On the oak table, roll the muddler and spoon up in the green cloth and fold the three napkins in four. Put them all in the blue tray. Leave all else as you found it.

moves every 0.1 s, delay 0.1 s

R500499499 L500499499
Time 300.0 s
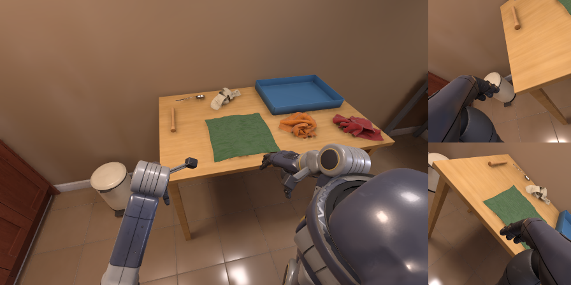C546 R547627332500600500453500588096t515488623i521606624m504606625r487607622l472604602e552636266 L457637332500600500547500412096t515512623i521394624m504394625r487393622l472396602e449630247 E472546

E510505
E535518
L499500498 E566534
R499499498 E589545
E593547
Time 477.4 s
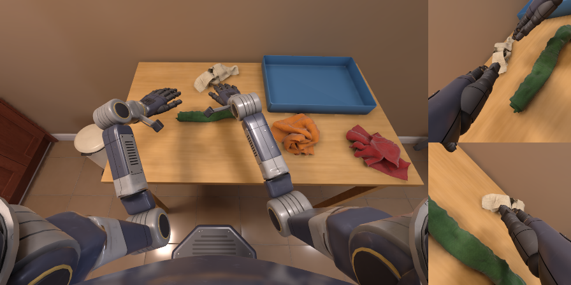C560 R509648373496599516478483596030t556604575i527643597m505654602r483645597l460623585e548628271 L454639358508598518459520411030t555396574i527356597m504347602r482356597l460377585e459630261 E500560

R492488500496506499500 L486483492496500501500e506493518
R495492499497504499500 L492489495498500501500
R498496498 L496494497499500501500
hold
hold
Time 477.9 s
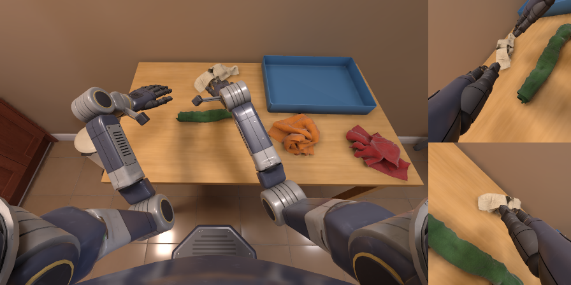C560 R506643373499599511486489598030t556604575i527643597m505654602r483645597l460623585e544625277 L448633354506599513458514410030t555396574i527356597m504347602r482356597l460377585e461627268 E500560

hold
Rt503498501i500498502m500499501
Rt519481511i498490510m500493506r500498502
Rt521452530i496479519m499479516r502489511l502497504
Rt500424544i495471522m499464520r503483515l506492510
Rt457409540i496472517m499464516r504468520l510484515
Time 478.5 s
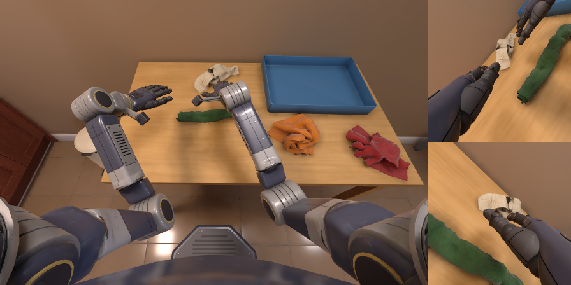C560 R506643373499599511486489598044t576576593i524630611m504640613r483639604l461621587e544625277 L448633355506599513458514410030t555396574i527356597m504347602r482355597l460377585e461627269 E500560

Rt442428522m500476508l510485513
Rt458460506i499491504m500487503r502481508
Rt482480497r501492503
Rt491492497m500497500
Lt502501501i500502502
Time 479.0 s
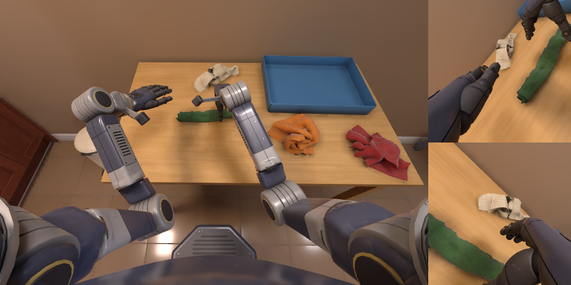C560 R506643373499599511486489598096t521491624i521606624m504607626r487608621l471603603e544625277 L448633355506599513458514410030t555396574i527356597m504347602r482356597l460377585e461627269 E500560

Lt518516510i498509509m500505505r500501502
Rt498499500 Lt522544528i496521519m500518514r502509509l501502503
Lt503574543i495530522m500532519r503522518l504505506
Lt462590542m500535516r504528519l508511512
Lt441577524i498518510m500526510r503522513l509513512
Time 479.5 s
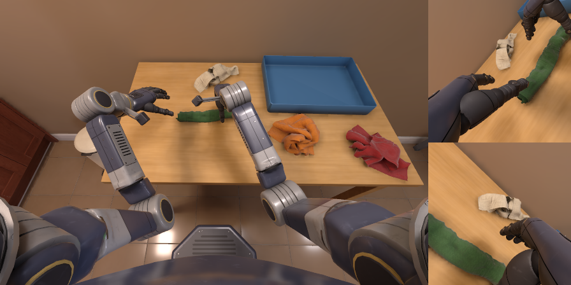C560 R506643373499599511486489598096t515487623i521606624m504606625r487607622l473601604e544625277 L448633355506599513458514410058t573449609i523381618m504371619r485370610l463380589e461627269 E500560

Li499509504m500516504r502517507
Lt475522497r501510504
Lt491508498l502505504
Lt496503499
hold
